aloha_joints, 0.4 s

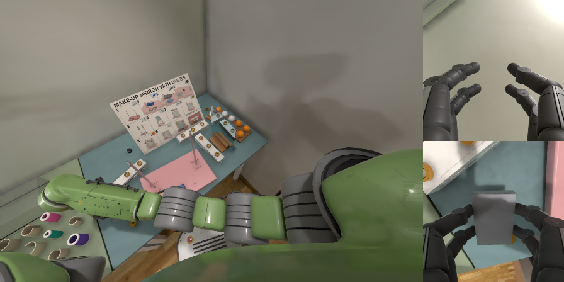R joints -67 34 40 25 135 125 -74, 312 324 835, 2 -3 -100, 12 -99 3, 50, tips 19 -32 145, 18 34 146, -18 33 146, -18 -32 146. L joints 78 48 60 58 153 142 -25, 308 727 1352, 59 61 -53, -16 73 66, 39, tips 18 27 147, 18 -27 146, -18 -27 146, -18 27 147. Torso joints 638. Base. Camera 102 -15 1474, 55 -16 -82, -27 -96 0
[1.363, 0.841, 1.051, 1.013, 2.668, 2.483, -0.432, 0.31, 0.018, 0.027, 0.147, 0.018, -0.027, 0.146, -0.018, -0.027, 0.146, -0.018, 0.027, 0.147, -1.165, 0.594, 0.699, 0.443, 2.348, 2.183, -1.298, 0.39, 0.019, -0.032, 0.145, 0.018, 0.034, 0.146, -0.018, 0.033, 0.146, -0.018, -0.032, 0.146, 0.638, 0.000, 0.000, 0.000]

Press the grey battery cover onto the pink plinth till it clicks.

[1.434, 0.623, 1.071, 1.057, 2.649, 2.604, -0.419, 0.31, 0.018, 0.027, 0.147, 0.018, -0.027, 0.146, -0.018, -0.027, 0.146, -0.018, 0.027, 0.147, -1.218, 0.234, 1.192, 0.476, 1.903, 2.618, -1.018, 0.28, 0.019, 0.009, 0.126, 0.018, -0.025, 0.111, -0.018, -0.024, 0.112, -0.018, 0.024, 0.113, 0.637, 0.000, 0.000, 0.000]
